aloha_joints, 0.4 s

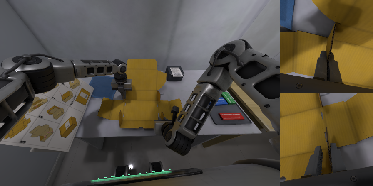R joints 87 17 -147 136 -164 92 -30, 313 -144 70, 66 -7 -74, -10 -99 0, 18. L joints 82 11 -109 64 97 -73 46, 490 62 66, -12 2 -99, -10 -99 0, 2. Torso joints 444. Base. Head -5 50. Camera 116 -7 544, 63 -6 -77, -9 -100 0
[1.428, 0.196, -1.906, 1.115, 1.695, -1.270, 0.803, 0.02, 1.512, 0.289, -2.568, 2.374, -2.870, 1.610, -0.520, 0.16, 0.444, 0.000, 0.000, 0.000, -0.092, 0.880]

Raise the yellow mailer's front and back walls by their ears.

[1.450, 0.247, -1.941, 1.260, 1.599, -1.176, 0.920, 0.00, 1.564, 0.359, -2.513, 2.370, -2.769, 1.470, -0.617, 0.00, 0.444, 0.000, 0.000, 0.000, -0.091, 0.878]
